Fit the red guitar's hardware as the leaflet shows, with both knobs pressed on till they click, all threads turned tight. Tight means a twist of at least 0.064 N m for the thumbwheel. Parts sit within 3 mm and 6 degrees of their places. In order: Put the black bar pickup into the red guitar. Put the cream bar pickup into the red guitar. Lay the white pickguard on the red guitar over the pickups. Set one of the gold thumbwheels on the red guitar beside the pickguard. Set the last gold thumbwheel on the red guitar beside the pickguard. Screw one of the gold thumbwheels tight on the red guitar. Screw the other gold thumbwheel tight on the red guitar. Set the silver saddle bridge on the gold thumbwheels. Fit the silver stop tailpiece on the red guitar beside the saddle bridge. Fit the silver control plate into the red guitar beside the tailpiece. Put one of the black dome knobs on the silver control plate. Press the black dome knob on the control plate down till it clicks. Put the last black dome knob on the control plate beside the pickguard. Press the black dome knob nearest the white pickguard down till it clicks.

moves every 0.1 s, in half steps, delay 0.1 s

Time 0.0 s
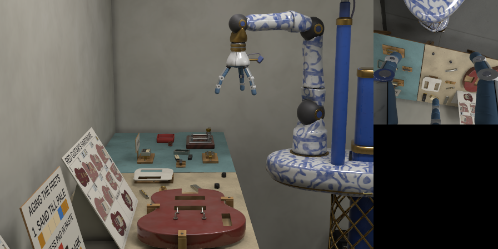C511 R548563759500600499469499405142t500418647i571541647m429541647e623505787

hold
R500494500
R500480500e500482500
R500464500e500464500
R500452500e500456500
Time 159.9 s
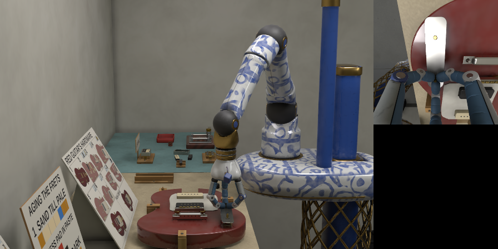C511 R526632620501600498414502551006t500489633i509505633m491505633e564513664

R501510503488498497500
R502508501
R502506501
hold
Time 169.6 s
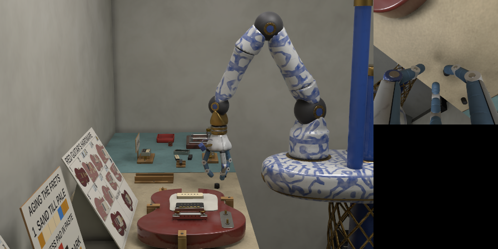C511 R527634717500600499475501597041t500468647i523514647m477513647e567502700

R491512542502510501500t500503500i499500500m501500500e478512507
R495512518t500504499i496497498m504497498
R498508506t500512496i488493494m512493494
Rt500501501i504502501m496502501
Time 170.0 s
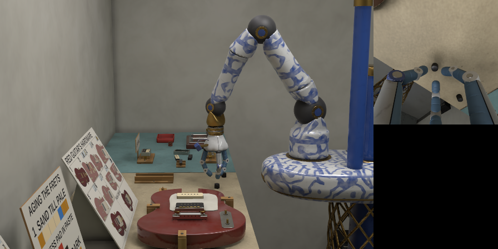C511 R525636725500600499482501598031t500473646i518511645m482511645e562505703

hold
hold
R501506498
R504514498
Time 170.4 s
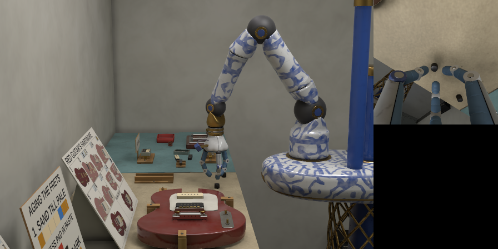C511 R525636725500600500482500598034t500475647i521512646m479512646e562505703

R505524496502500501500
R505532496
R503532499
R500526500
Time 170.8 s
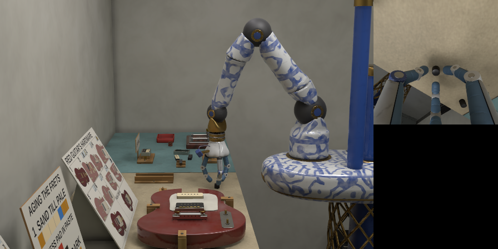C511 R526642724500600500482500598035t500475647i522513646m478513646e558507703

R500518500
R500510500500500500500
R500506500
R500502500
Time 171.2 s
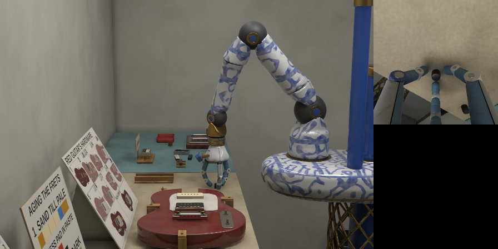C511 R526646725500600501482499598035t500475647i522513646m478513646e555510704

hold
hold
Rt500505500i496498501m504498501
hold
Rt500506500i496498500m504498500
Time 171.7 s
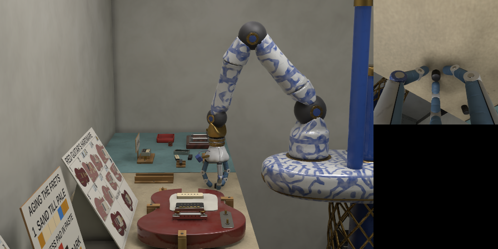C511 R526646725500600501482499598032t500477647i521512647m479512647e554510705

Rt500506500i495497500m505497500
Rt500505500i495497500m505497500
Rt500506500i495497500m505497500
Rt500505500i494497500m505497500
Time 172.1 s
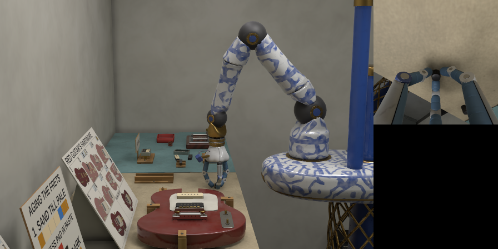C511 R526646725500600501482499598020t500483647i516509647m484509647e554510705

Rt500501499i497498499m501499499
Rt500503498i495497497m506497497
Rt500507496i491494494m510494494
Rt500510495i488493493m513493493
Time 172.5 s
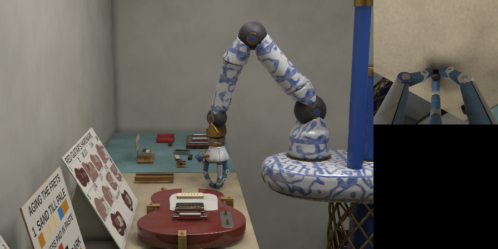C511 R526646725500600501482499598016t500485647i514508647m485508647e554510705

Ri489494494
Rt500509496
hold
hold
R500492500
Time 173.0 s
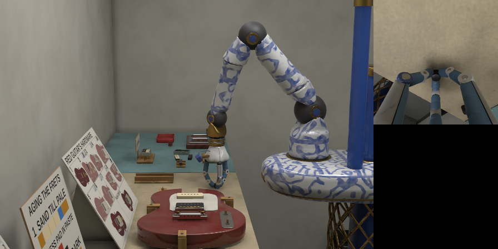C511 R526646725500600501482499598014t500486646i513508647m486508647e554510705

R500482500
R501464496
R501450488500496500500
R501438469501488498500
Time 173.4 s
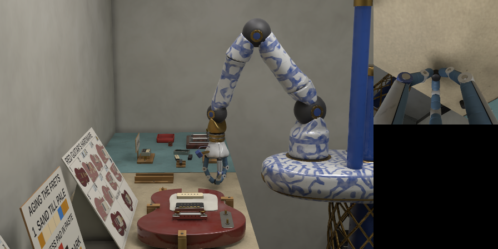C511 R526640724500600500481500598014t500486646i513508647m486508647e558507703

R501436448501478498500
R499446422500468500500
R501460402500460500500
R500476389500456500500
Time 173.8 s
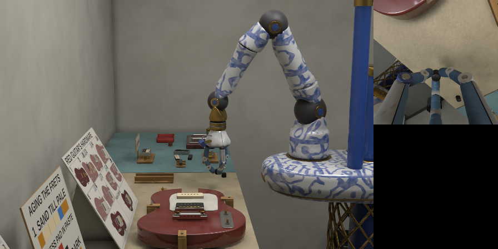C511 R526628711500600500463500593014t500486646i513508647m486508647e571501698

R501488387498454499500
R500496385498454499500
R500500385498454499500
R500500385498454499500
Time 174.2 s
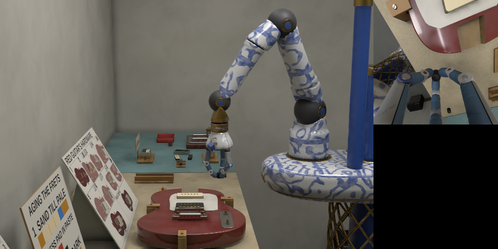C511 R526626686500600501434499575014t500486646i513508647m486508647e577500691

R500500385498454499500
R502500386498454499500
R502500386497454501500
R501500387497454501500
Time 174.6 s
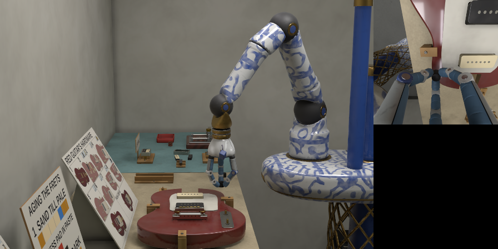C511 R526626661501600501412500548014t500486646i513508647m486508647e577503682

R502500386498454499500
R501500387498454499500
R501500387497454501500
R501500387497454501500
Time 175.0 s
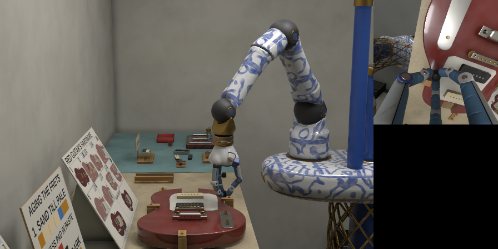C511 R526626637501600501401501515014t500486646i513508647m486508647e575508673

R500502389499456502500
R501502395499458502500
R501502405498462499500
R501502423498468499500e493538464
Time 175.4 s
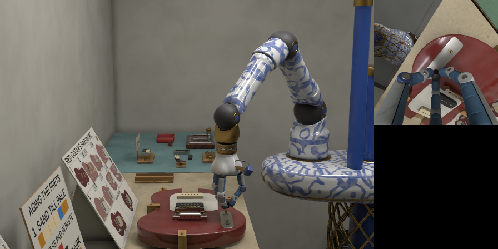C511 R526626616500600501401500486014t500486646i513508647m486508647e573517663

R500504442497476501500
R501506462497484501500
R499506483
R499504494
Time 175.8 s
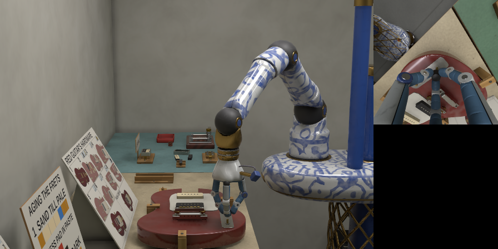C511 R526627602500600501406501467014t500486646i513508647m486508647e571524656

hold
R500500500
hold
R499500502500498500500
R499502502
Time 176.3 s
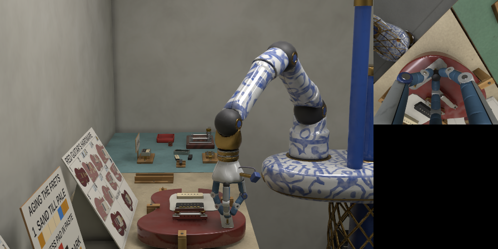C511 R526628601500600500406500467014t500486646i513508647m486508647e571525656

R499504502i489493494m511493494
R501506503
hold
R500502500
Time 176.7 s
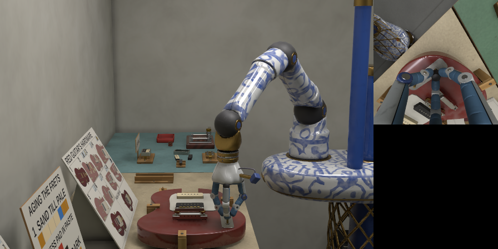C511 R526629602500600500406500466014t500486646i513507647m486508647e570525656

hold
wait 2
R502500501
R502502501
R502504501
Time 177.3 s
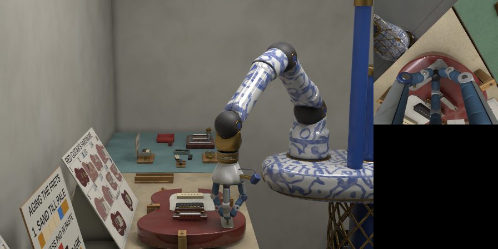C511 R526629602500600500406500466014t500486646i513507647m486508647e570525655

R502508501
R500510500
R500510500
R500508500
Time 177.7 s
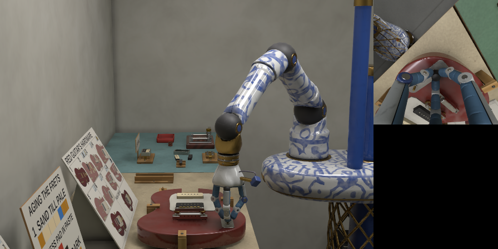C511 R526631602500600500406500466014t500486646i513507647m486508647e570526655

R500506500
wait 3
Rt500504498i495497497m506496497
Rt500499500i499500500m501500500
Ri501500500m499501500
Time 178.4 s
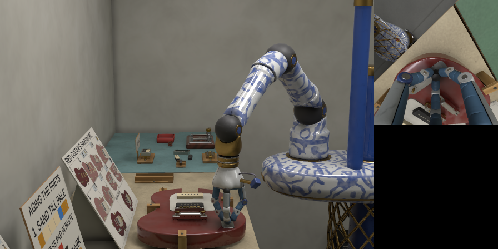C511 R526632602500600500406500466015t500486646i513508647m486508647e570527655

Rt500499500i501501500m499501500
Rt500498500i502501500m498501500
Rt500497500i502501500m498501500
Rt500494500i505503500m495503500
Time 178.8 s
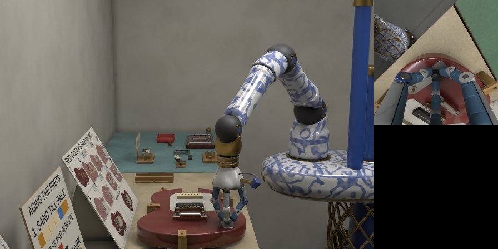C511 R526632602500600500406500466019t500483647i515509647m484509647e570527655

Rm496502500
hold
hold
R500496500
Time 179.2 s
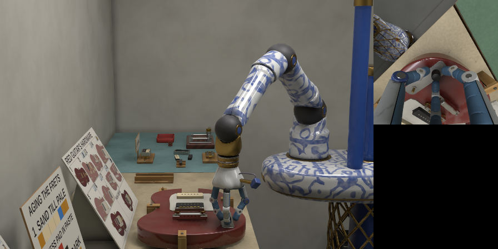C511 R526632602500600500406500466029t500478647i519511647m480511647e570527655

R500488500
R499480502
R499474502
R500478500
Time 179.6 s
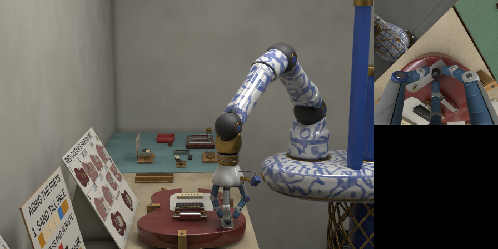C511 R526630602500600500406500466030t500478647i520511647m480511647e570525655

hold
hold
hold
Rt500505500i495497500m505497500
hold
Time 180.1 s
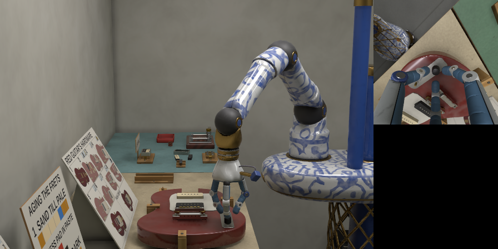C511 R526627602500600500406500466030t500478647i520511647m480511647e571524656

Rt500505500i495497500m506497500
Rt500505500i495497500m506497500
Rt500505500i495497500m506497500
Rt500505500i495497499m506497499
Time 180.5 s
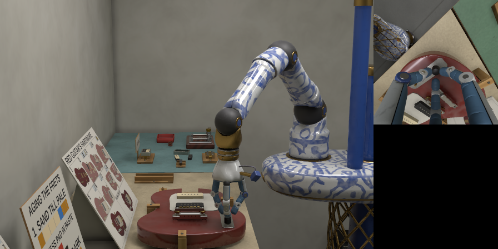C511 R526627602500600500406500466019t500483647i515509647m485508647e571524656

Rt500505500i494497499m506497499
Rt500505500i495497500m505497500
Rt500505500i496498500m505497500
Rt500505500i495497500
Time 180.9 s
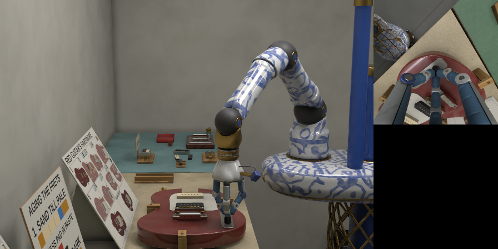C511 R526627602500600500406500466003t500490647i509505647m493504647e571524656

R499502502499500502500t500504498i495497497m506497497
R500504500t500508496i490494494m511494494
R500508500t500505497i493496496m507496496
R500510500i494497497
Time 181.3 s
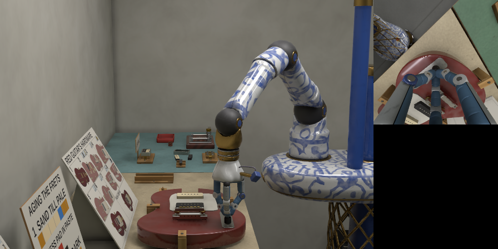C511 R526628602500600500406500466000t500493647i507504647m494504647e571524656

R500512500
R500516500t500505498
R500520500t500504498i494497497
R502524501
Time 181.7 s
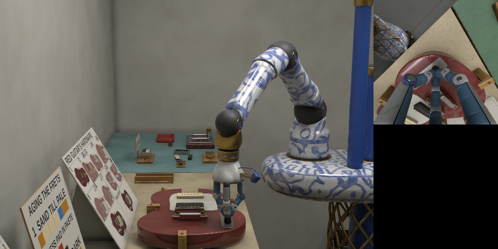C511 R526628602499600499406499466000t500492647i507503647m494503647e571525656

R502528501t500510495i488494493m513493493
R503530499t500523486i473486479m527485479
R503534499t500533475i462480462m538479462
R503536499t500534474i461479460m539479459
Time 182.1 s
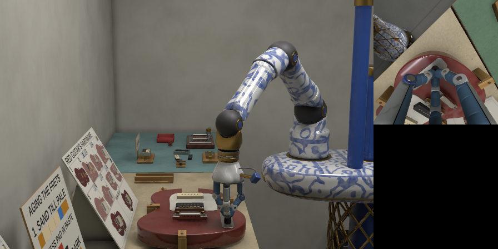C511 R526628602499600499406498466000t500492647i506502646m495502646e571525656

hold
Rt500532475i463479461m538478460
R501536498
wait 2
R501528498
R504518498
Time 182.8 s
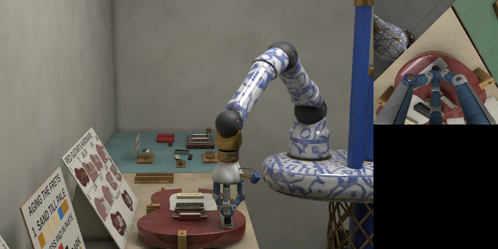C511 R526629602499600499406499466000t500494646i505502645m495503646e570525656

R504500498
R504482498
R501474498
R499476502
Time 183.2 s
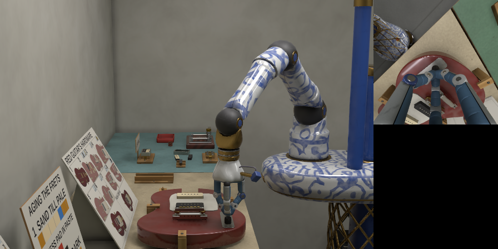C511 R526626602500600500406499466000t500494646i505502646m495502646e571524656

R499488502
hold
hold
hold
R501500517500506500500t500527479i467481467m533480466
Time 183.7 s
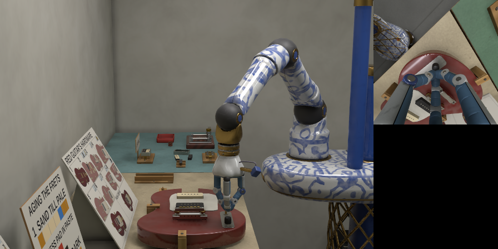C511 R526624602500600500406500466000t500494646i505502646m495502646e572523657

R502502540500510500500t500509491i485491485m515491485
R503502574500518500500t500487499i509506499m490505499
R506504603500526500500t500479501i519512501m480511501
R506502620500530500500
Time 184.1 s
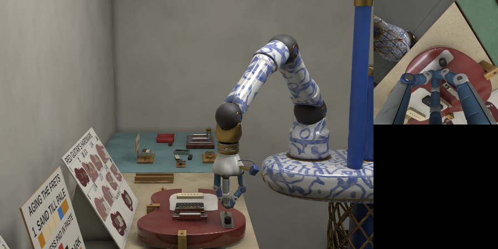C511 R526624608500600500404499471000t500492645i506502645m495502645e573518661

R505502626503530499500t500489502
R505504626501530498500t500497500i505503501m495503501
R506506627501532498500m499501500
R506504627503532499500t500501500
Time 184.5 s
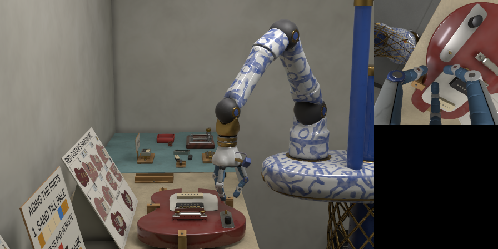C511 R528625637499600499400499496039t500473647i524513646m476512647e575508674

R505504626503532499500i499500500m501500500
R506504624501530498500
R505504626500530500500
R505504626502532501500t500501500m501500500
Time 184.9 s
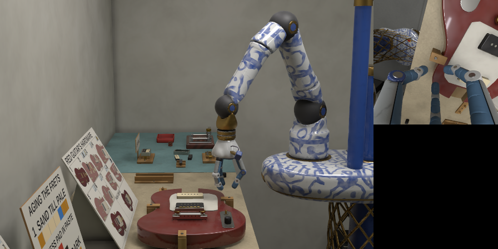C511 R530626664500600499402500519038t500473646i523513646m477513647e577501686

R506504627503532499500
R506506627501530498500
R505506626501530498500e495494535
R505504626503532499500
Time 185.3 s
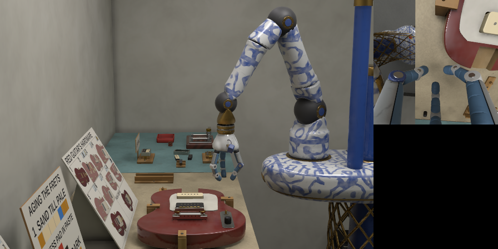C511 R531628691499600499409500541036t500474646i523513646m477513647e577498697

R503504625503532499500
R504504628503532499500
R505506629503530499500
R506506627503530499500
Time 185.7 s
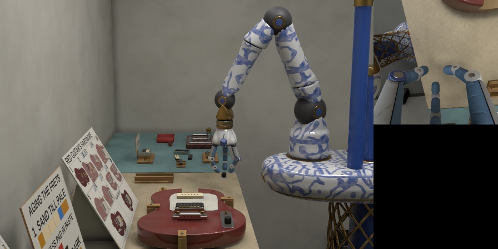C511 R532628715500600499420500560036t500474646i523513646m477513646e575498705

R505508626502532501500
R504512623500530500500
R505516619501528498500
R504524599503524499500
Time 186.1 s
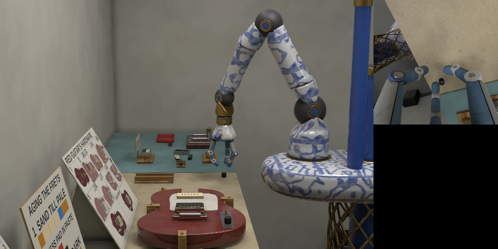C511 R534630745500600499438501578036t500474646i523513646m477513646e568500716

R502530573502518501500
R501528542502510501500
R502524516
R499514502
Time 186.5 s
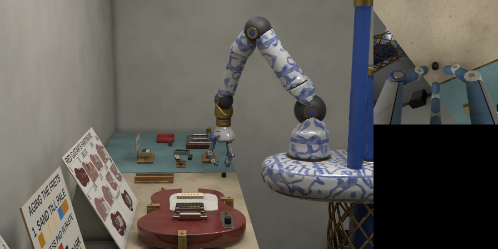C511 R535636762500600499449501586036t500474646i523513646m477513646e561506725

hold
R500500500500502500500
hold
hold
